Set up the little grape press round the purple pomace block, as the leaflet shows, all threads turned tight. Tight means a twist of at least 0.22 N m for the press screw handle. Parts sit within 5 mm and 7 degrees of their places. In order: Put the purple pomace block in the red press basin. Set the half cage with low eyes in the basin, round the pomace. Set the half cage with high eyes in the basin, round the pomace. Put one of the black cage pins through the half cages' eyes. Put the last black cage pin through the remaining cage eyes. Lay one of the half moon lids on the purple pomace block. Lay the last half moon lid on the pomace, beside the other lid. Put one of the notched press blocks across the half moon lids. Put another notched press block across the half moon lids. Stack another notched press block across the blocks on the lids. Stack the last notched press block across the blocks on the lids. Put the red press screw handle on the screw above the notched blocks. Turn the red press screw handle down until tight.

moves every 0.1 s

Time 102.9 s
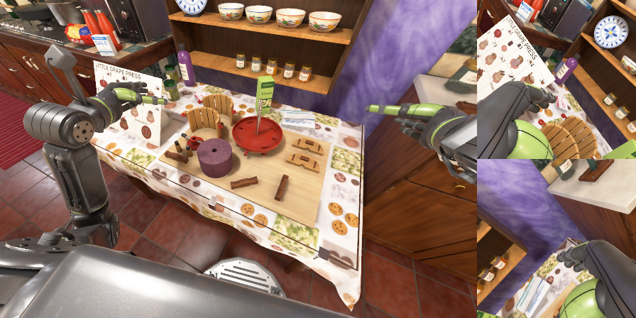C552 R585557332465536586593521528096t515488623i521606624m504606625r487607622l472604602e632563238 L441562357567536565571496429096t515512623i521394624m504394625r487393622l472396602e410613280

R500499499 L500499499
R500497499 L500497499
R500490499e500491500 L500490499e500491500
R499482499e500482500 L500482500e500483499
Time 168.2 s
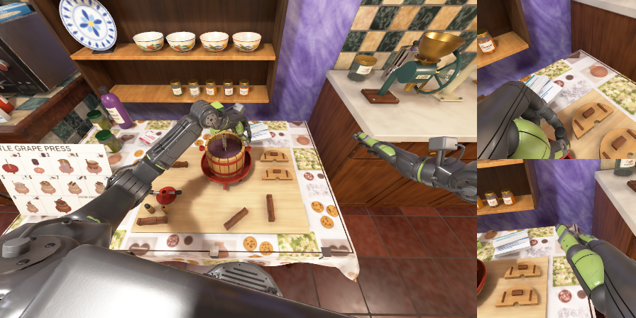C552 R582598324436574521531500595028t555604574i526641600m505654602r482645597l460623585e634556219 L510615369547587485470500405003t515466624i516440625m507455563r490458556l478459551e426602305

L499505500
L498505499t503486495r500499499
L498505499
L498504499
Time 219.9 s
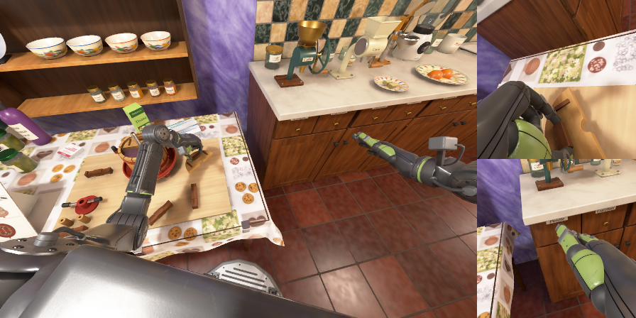C552 R582598324436574521531500595028t555604574i526641600m505654602r482645597l460623585e634556219 L452643370499600500439500420019t515477624i515432625m507455563r490459557l478459552e425619283

L494492491500475500500
L494492491500474500500r500498499l500500499
L494492492500474500500
L493492491499475500500
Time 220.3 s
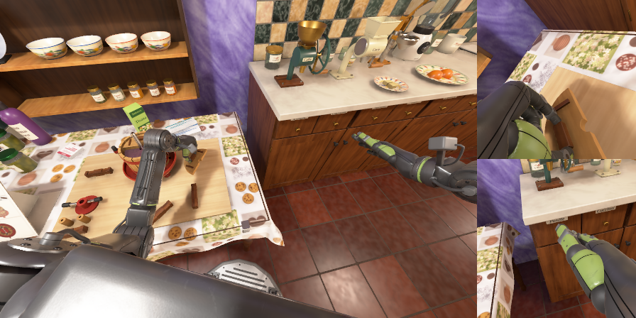C552 R582598324436574521531500595028t555604574i526641600m505654602r482645597l460623585e634556219 L450640366499600500474500403019t515477624i515432625m507455563r490457556l478458551e429623277

L493491490499475500500
L492489490500475500500
L491487489500474500500e510503496
L491486487500474500500e505501499
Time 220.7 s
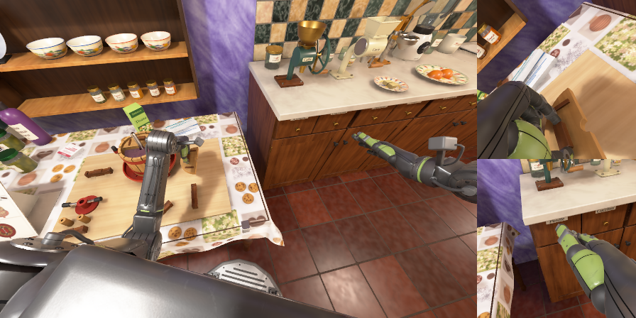C552 R582598324436574521531500595028t555604574i526641600m505654602r482645597l460623585e634556219 L446635362499600500512500401019t515477624i515432625m507455563r490457556l478458551e435625274

L490484486500475500500e504500502
L489480485499475500500e499498506
L487476484499475500500e499496510
L485473483500474500500e504496512
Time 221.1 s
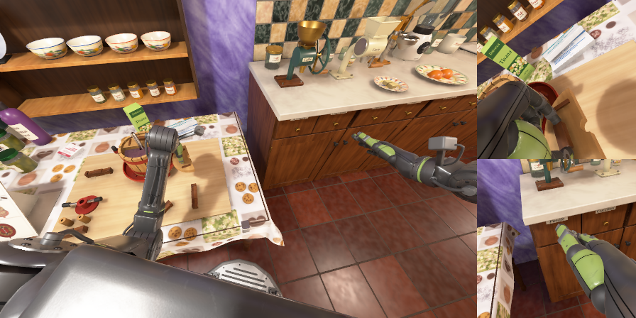C552 R582598324436574521531500595028t555604574i526641600m505654602r482645597l460623585e634556219 L441627355500600500548500413019t515477624i515432625m507455563r490457556l478458551e435625276

L483470482500474500500e510496515
L479467483500475500500e536496518
L475465484499475500500e565492522
L474469485498475500500e564485525
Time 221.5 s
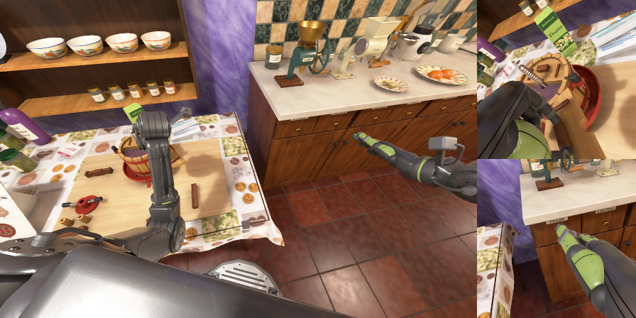C552 R582598324436574521531500595028t555604574i526641600m505654602r482645597l460623585e634556219 L432613348501600500578500437019t515477624i515432625m507455563r490457556l478458551e450623283

L471473489498475500500e543481527
L468481496499475501500e519482526
L466489502499475501500e502484523
L465497508499475501500e493486521
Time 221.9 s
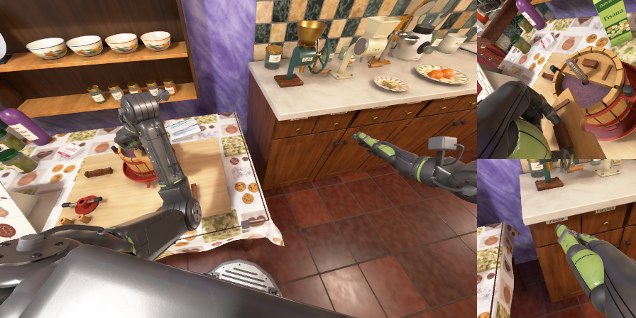C552 R582598324436574521531500595028t555604574i526641600m505654602r482645597l460623585e633556219 L419606347500600499596500471019t515477624i515432625m507455563r490457556l478458551e461615293

L465502512500474500500
L466507515500475500500t503480495i502519495
L468511517500476500500
L472512515500479500500
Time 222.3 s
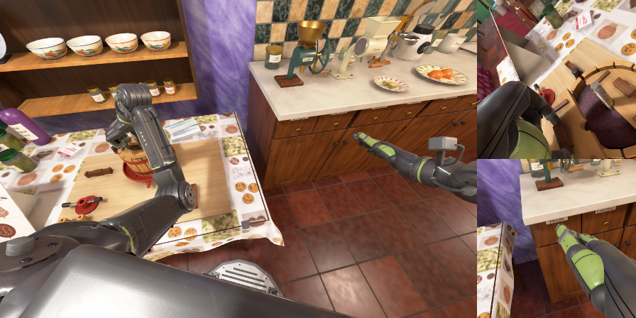C552 R582598324436574521531500595028t555604574i526641600m505654602r482645597l460623585e634556219 L405610354501600499600499508019t516477624i515432625m507455562r490457556l478458551e456609301

L479511512500484500500
L487507507501490501500
L494503503
hold
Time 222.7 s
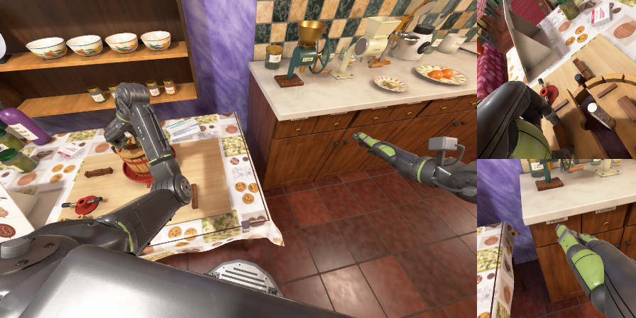C552 R582598324436574521531500595028t555604574i526641600m505654602r482645597l460623585e634556219 L401613357500600499598500520019t516477624i515432625m507455562r490457556l478458551e454606305

hold
hold
L497502507501503500500
L495505514501505500500t500480494
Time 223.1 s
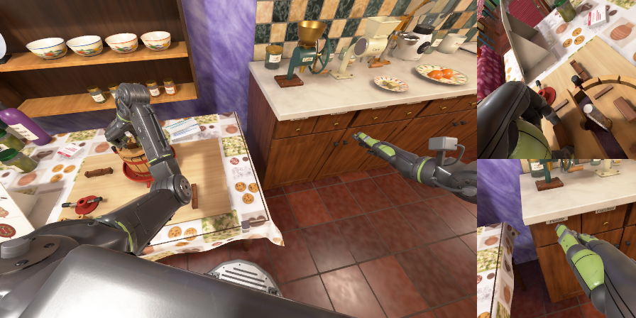C552 R582598324436574521531500595028t555604574i526641600m505654602r482645597l460623585e634556219 L400614359500600500598500518019t516477624i515432625m507455562r490457556l478458551e454606305

L495506512
L497506507
L499507502
L500508500
